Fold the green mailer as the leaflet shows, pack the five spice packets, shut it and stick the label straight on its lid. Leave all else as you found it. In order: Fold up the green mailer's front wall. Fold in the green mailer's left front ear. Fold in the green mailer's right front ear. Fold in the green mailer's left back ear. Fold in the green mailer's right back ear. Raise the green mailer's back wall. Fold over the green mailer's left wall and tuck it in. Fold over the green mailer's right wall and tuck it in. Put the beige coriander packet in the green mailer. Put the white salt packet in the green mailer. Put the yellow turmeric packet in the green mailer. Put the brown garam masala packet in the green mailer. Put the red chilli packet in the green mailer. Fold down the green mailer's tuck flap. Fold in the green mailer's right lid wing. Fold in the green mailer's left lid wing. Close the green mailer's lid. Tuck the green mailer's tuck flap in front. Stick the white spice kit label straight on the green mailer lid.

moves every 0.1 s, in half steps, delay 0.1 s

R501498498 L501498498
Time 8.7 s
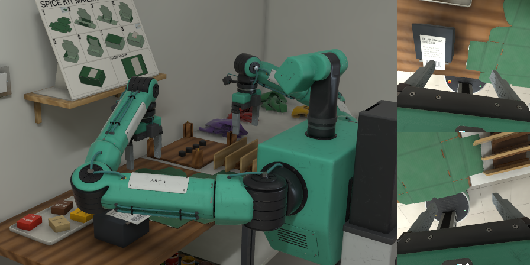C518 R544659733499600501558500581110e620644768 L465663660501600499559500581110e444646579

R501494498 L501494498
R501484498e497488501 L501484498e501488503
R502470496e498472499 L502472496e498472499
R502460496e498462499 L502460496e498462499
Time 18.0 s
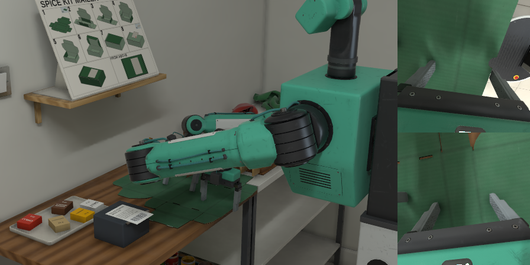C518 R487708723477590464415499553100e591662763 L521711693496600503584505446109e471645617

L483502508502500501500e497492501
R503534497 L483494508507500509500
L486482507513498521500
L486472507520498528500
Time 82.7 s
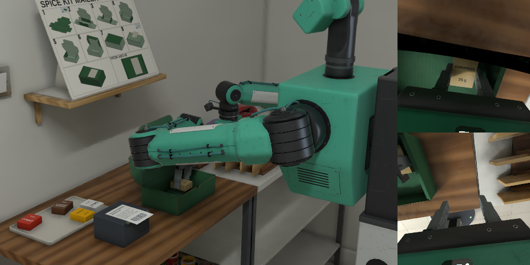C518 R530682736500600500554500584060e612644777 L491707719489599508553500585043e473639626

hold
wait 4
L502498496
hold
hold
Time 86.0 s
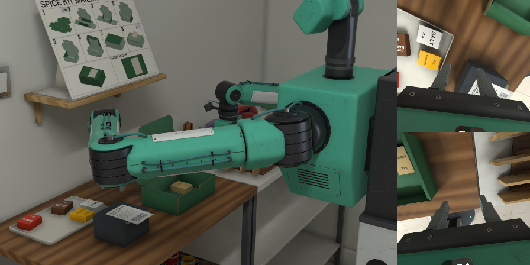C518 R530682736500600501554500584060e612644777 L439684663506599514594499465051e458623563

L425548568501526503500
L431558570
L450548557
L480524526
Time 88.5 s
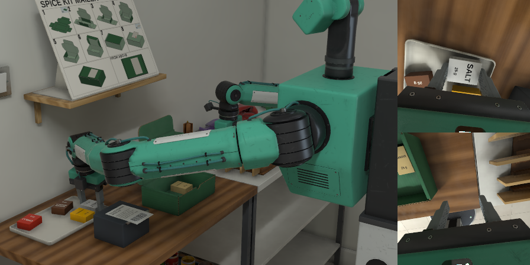C518 R530682735500600501554500584060e612644777 L422708679507599512588500453058e460635591

L501470498e497480501
L504442495
L520422478
L541416459500496500500
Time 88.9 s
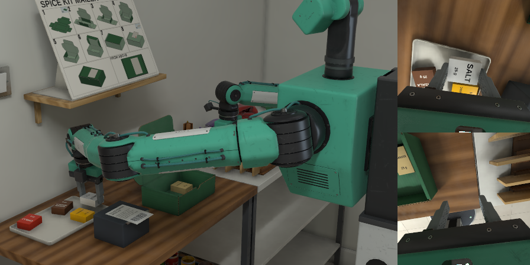C518 R530682736500600500554500584060e612644777 L423700679507599512588500453058e459631590

L558424440500478500500
L571438430501458498500e498472408
L585460430501446498500e504476410
L596478439501442498500e508484421
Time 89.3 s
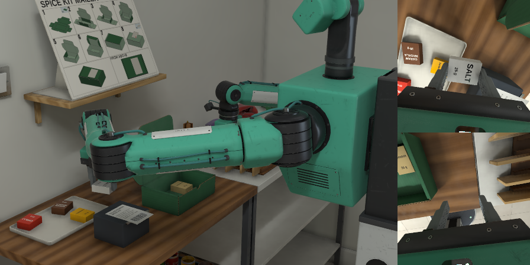C518 R530682735500600500554500584060e612644777 L436685666503599514596501473058e458624571

L604496471499442497500
L608504507499444497500
L609508540499444497500
L600508560501444498500
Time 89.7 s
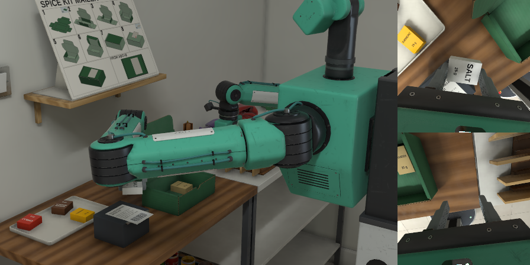C518 R530682735500600501554500584060e612644777 L459684662497599514599500517058e459622561

L590506574501444498500
L581502580501444498500e499510608
L579500586501444498500e505506615
L579500586503444499500
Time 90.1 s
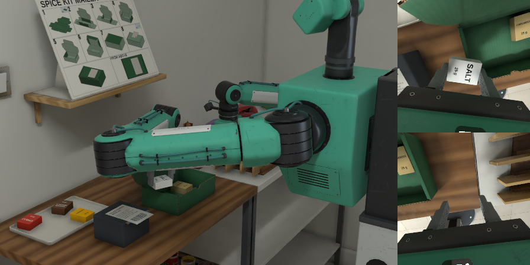C518 R530682735500600501554500584060e612644777 L480686682492599511579500561058e458625587

L578502588502444501500
L578502588500450500500
L577510585501470498500
L569518577e540516595
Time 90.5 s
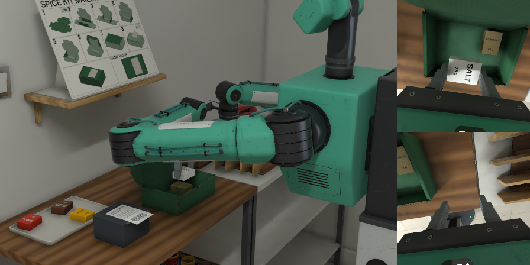C518 R530682736500600501554500584060e612644777 L495687699489599507555500583058e463628607

L542512544502498501500e524502556
L515502511e508502517
hold
hold
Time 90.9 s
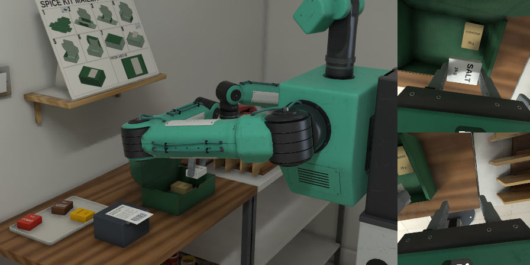C518 R530682736500600500554500584060e612644777 L503689708488599508553500585058e468630621

R501498498 L499498497
hold
L500498500
hold
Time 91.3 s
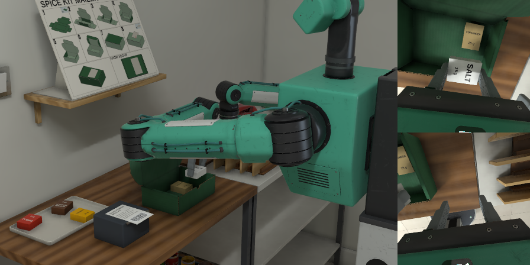C518 R530682736500600500554500584060e612644777 L503689708489599508553500585058e468630620

hold
hold
L496530498
L493562501
L496570500
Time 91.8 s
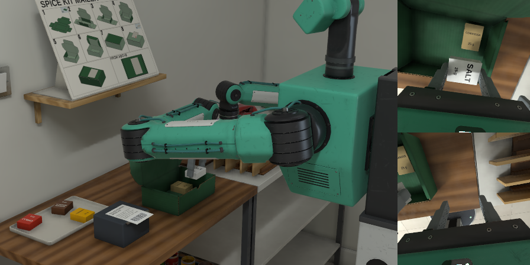C518 R530682736500600500554500584060e612644777 L502694708489599507553500585058e469634620

L500562500
L503546499e507522503
L502532496e504512502
L501514498
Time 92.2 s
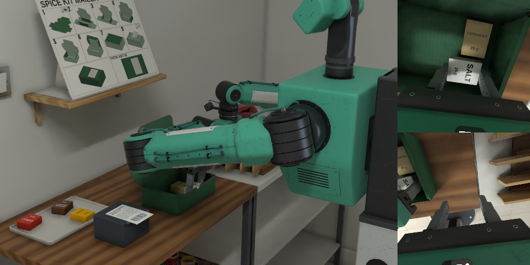C518 R530682736500600500554500584060e612644777 L502706709488599507553500585058e470639621

L501504498
hold
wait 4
L500496496
hold
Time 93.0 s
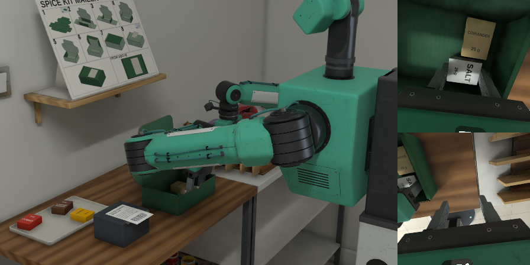C518 R530682736500600500554500584060e612644777 L502708709489599508553500585058e471640621

L502498496
hold
hold
L501498498500500500514
L501498498500500500508
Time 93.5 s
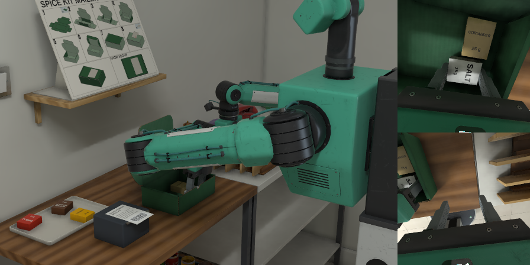C518 R530682736500600500554500584060e612644777 L502708708489599508553500585061e470640620

hold
hold
L502472496
L505424493
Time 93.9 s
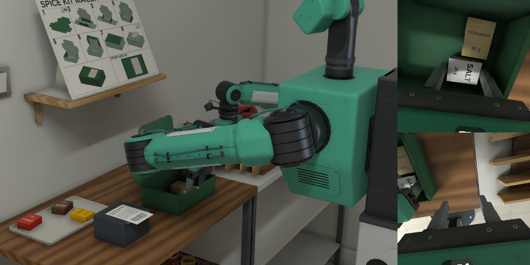C518 R530682736500600500554500584060e612644777 L502708708489599507553500585066e470640620

L500400480
L483404462e475450467
L458432441500498500500e467456440
L437466423
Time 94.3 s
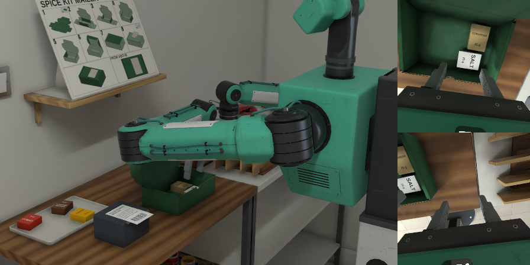C518 R530682736500600500554500584060e612644777 L499688703488599508553499585066e467631617

L426492414500496500500
L423498410
L423498410
L426496414498498499500e487490399
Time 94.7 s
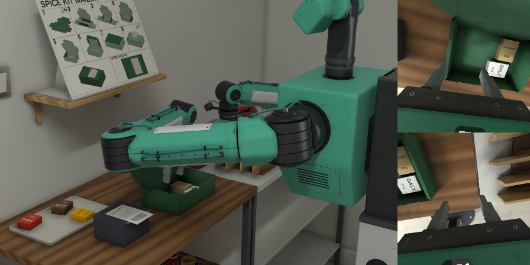C518 R530682736500600500554500584060e612644777 L481686682488599508552499586066e459628590

L423496415498496499500e492486401
L417496419e498488408
L412494432500498500500e503492423
L401488451e503488447
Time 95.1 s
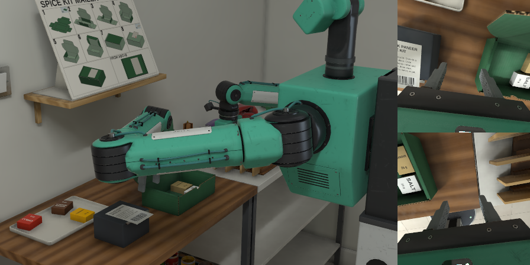C518 R530682735500600500554500584060e612644777 L465685666489599507550499587066e458625573

L396490479499496502500
L391496506
L393510517
L399532511500498500500
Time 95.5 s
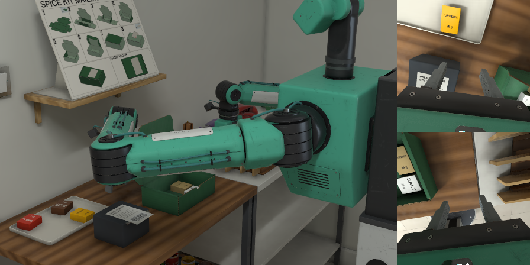C518 R530682735500600501554500584060e612644777 L441684664488599507548499588066e458624567

L402550501e500518530
L405560492
L430548492
L467524495
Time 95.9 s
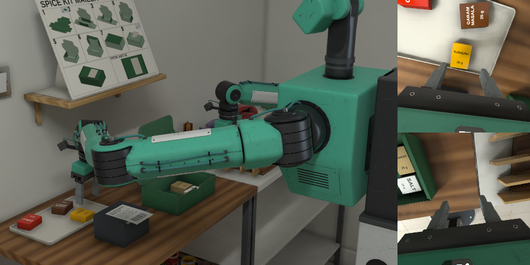C518 R530682735500600501554500584060e612644777 L420696663489599507547499588066e458627572

hold
hold
hold
hold
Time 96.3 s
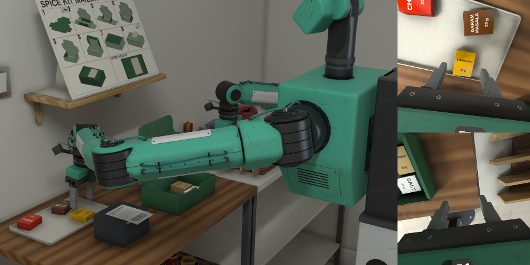C518 R530682735500600501554500584060e612644777 L418697663488599507548499588066e458629573

hold
L504500502
hold
L502498501
hold
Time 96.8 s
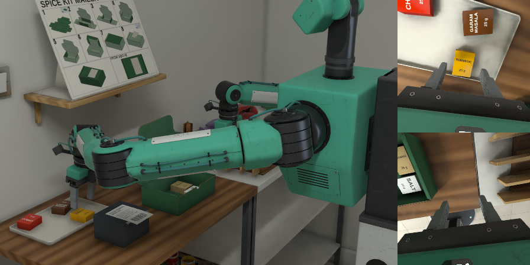C518 R530682735500600501554500584060e612644777 L418697664488599507548499588066e458629574

hold
L502520501500500500504
L502542501
L502542501500502500497
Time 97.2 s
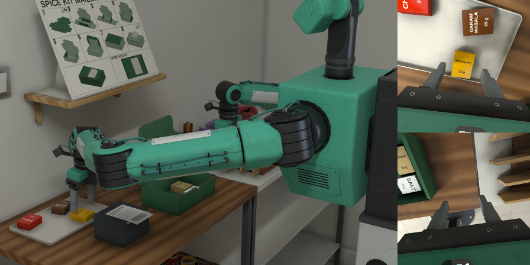C518 R530682735500600501554500584060e612644777 L418701664488599507548499588070e458630574

L502528501
L503520499
L503518499
L503512499
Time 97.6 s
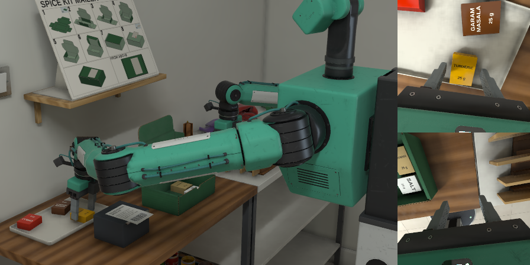C518 R530682735500600501554500584060e612644777 L418707664488599507548499588067e459634576

hold
hold
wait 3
L501496498
hold
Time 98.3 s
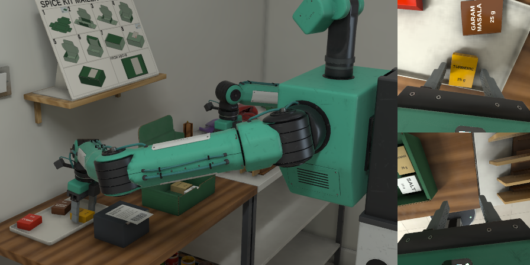C518 R530682735500600501554500584060e612644777 L418709664488599507548499588067e459635576

hold
hold
L501498498500500500464
hold
hold
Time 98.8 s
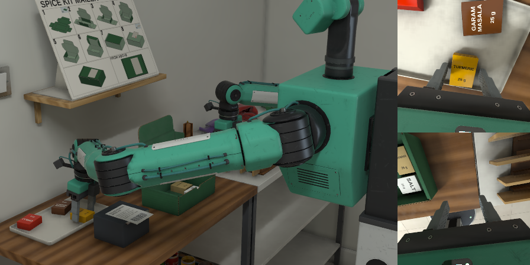C518 R530682735500600501554500584060e612644777 L418708664488599507548499588050e459635576

L503498499
hold
hold
L501482498
L501456498e496476500
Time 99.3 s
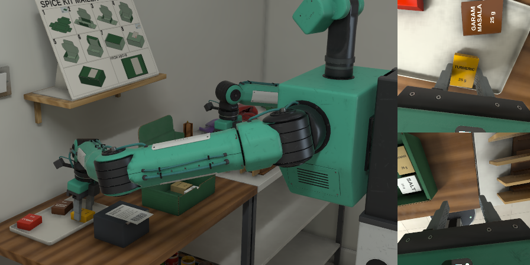C518 R530682735500600501554500584060e612644777 L418708664488599507548499588043e459635576

L515432504
L539420515
L564424514
L584432503500502500500
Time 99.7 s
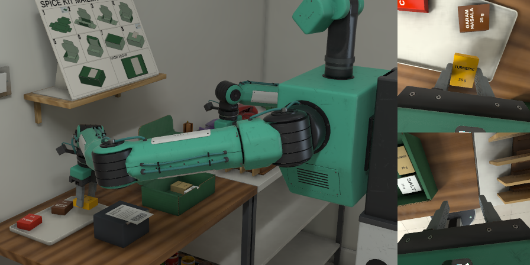C518 R530682735500600501554500584060e612644777 L423693666488599507548499588043e458627573

L597448487e498474473
L603466472500502500500
L608484477
L612500492499502497500
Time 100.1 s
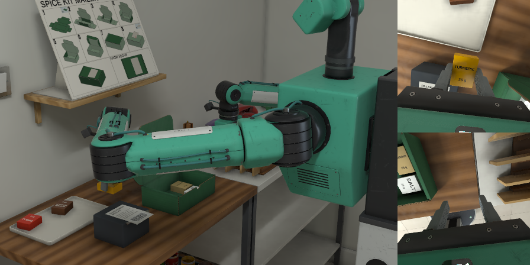C518 R530682735500600500554500584060e612644777 L442684664487599508549500587043e458623567

L608510518499504497500
L599512549e496508561
L581508574500502500500
L568504590500504500500
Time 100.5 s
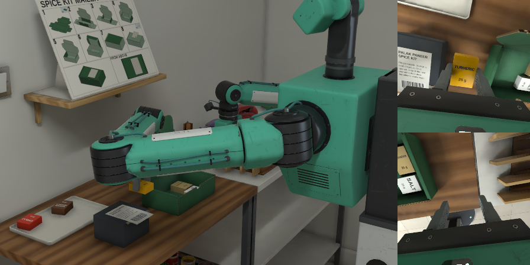C518 R530682735500600501554500584060e612644777 L467685670488599507551500586043e458625577

L559504597
L556504598500502500500
L549508599502502501500e522508607
L537514603e529510606
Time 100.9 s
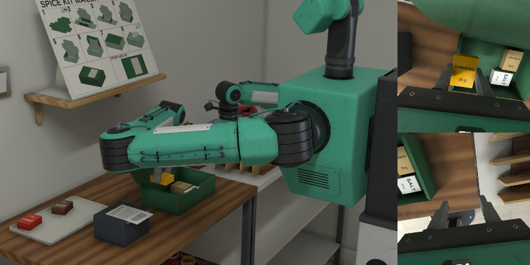C518 R530682736500600501554500584060e612644777 L478686689488599507553500585043e460628596

L522514581e526510581
L508508536
L500500504
hold
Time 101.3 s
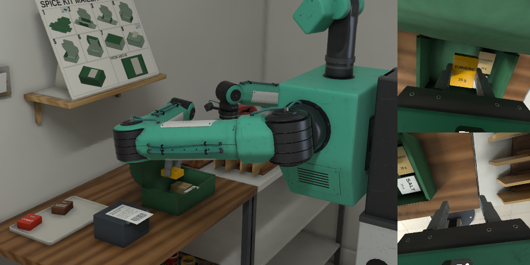C518 R530682736500600500554500584060e612644777 L483689706488599507553500585043e464629612

hold
hold
hold
hold
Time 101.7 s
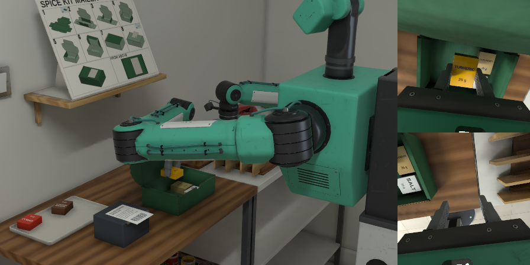C518 R530682736500600500554500584060e612644777 L483689705488599508553500585043e464629612

L500500496
hold
hold
hold
L497530501
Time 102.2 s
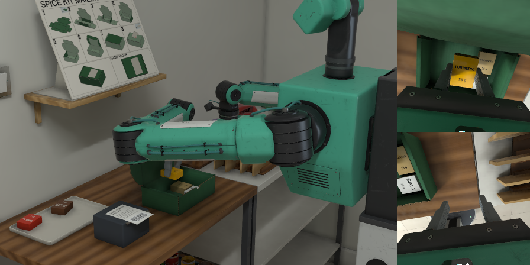C518 R530682736500600500554500584060e612644777 L483690705488599508553500585043e464629612

L495560502
L496568500
L498560499
L501546498
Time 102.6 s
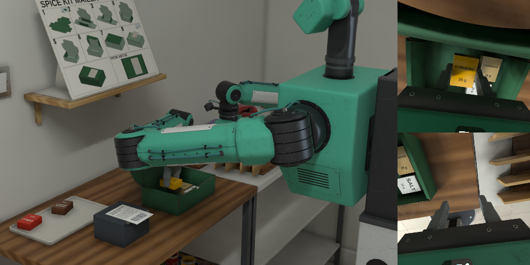C518 R530682736500600500554500584060e612644777 L482700706488599508553500585043e466635612

L503528499e505512504
L508514508e507506514
L512506514e509504519
L509502510
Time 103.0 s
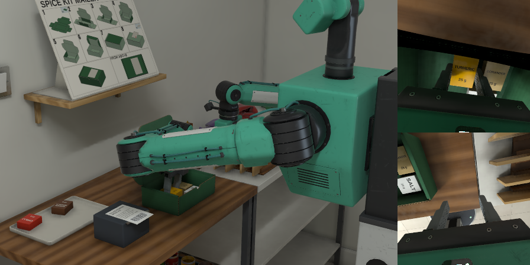C518 R530682736500600500554500584060e612644777 L483708707488599508553500585043e467639614

hold
hold
hold
hold
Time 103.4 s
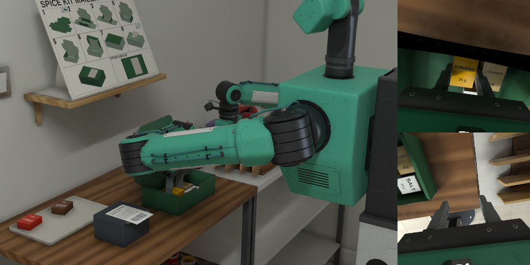C518 R530682736500600500554500584060e612644777 L484709708488599508553500585043e468639615

L502496496500500500514
L502496496500500500508
L501498498
hold
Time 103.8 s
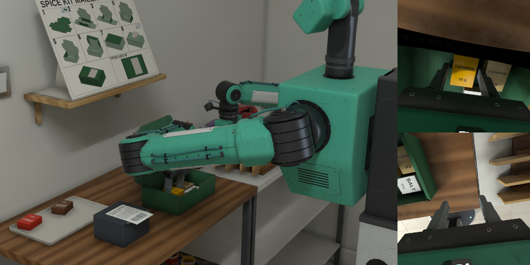C518 R530682736500600500554500584060e612644777 L484708708488599508553500585056e468639615

L502490496
L504450495
L505410489
L499400471500498500500e480450476
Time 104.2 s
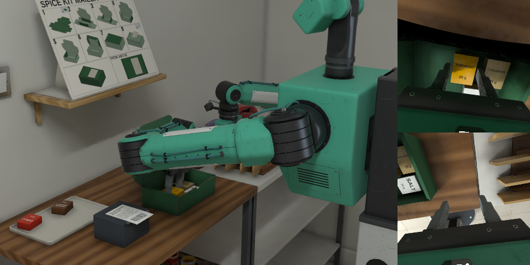C518 R530682736500600500554500584060e612644777 L484704708488599508553500585051e467637615

L487414449500494500500e475454457
L471450425501492498500e473476430
L458480406499490497500e474490408
L451494396498490499500e479498402
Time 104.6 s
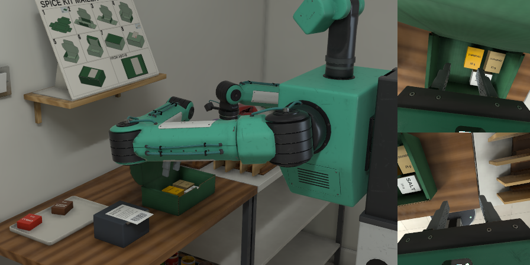C518 R530682736500600500554500584060e612644777 L481686698488599508550499586051e462628605

L451498396500490500500e484498395
L452498399500490500500e489492398
L449496402498490499500
L431492416498490499500
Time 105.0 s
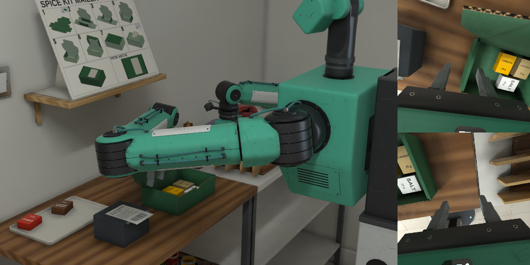C518 R530682736500600500554500584060e612644777 L470686676487599507543499590051e458626581

L415490440500490500500
L400490468500490500500
L395492496498490499500
L397500521499490502500e496494535
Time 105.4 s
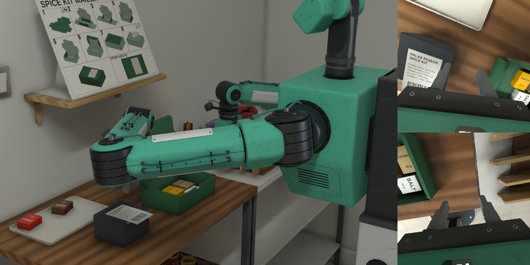C518 R530682735500600501554500584060e612644777 L452684662488599506536499593051e458625566

L398512535499490502500e496500555
L402522536499492502500e499508558
L403528533502492501500e500512565
L400532531502492501500
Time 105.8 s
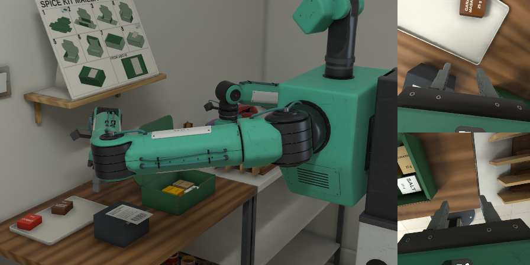C518 R530682736500600501554500584060e612644777 L429687668488599504530500596051e458625576

L402532530501492503500
L402534532
L409532530
L444520519
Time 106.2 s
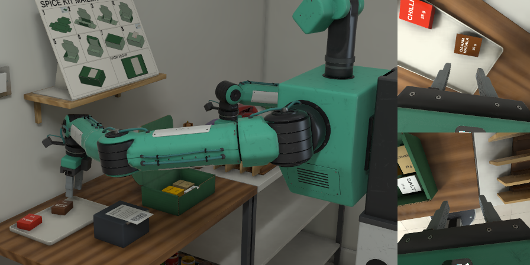C518 R530682735500600501554500584060e612644777 L406694675488599504524499597051e459629592

hold
hold
hold
hold
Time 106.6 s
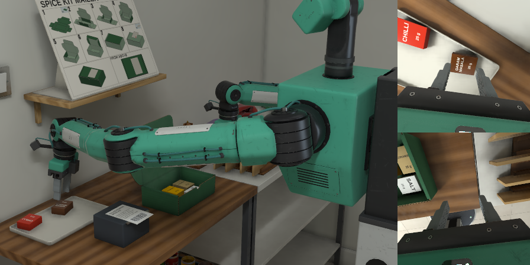C518 R530682735500600501554500584060e612643777 L399697677487599504524499597051e461630600

hold
hold
L504498500
hold
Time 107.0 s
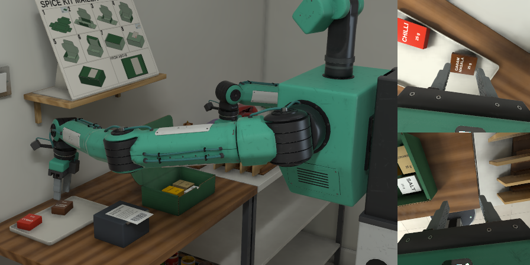C518 R530682736500600500554500584060e612644777 L399697678486599504525499597051e461630600

L503498499
hold
hold
L503510499500500500531
L503520499
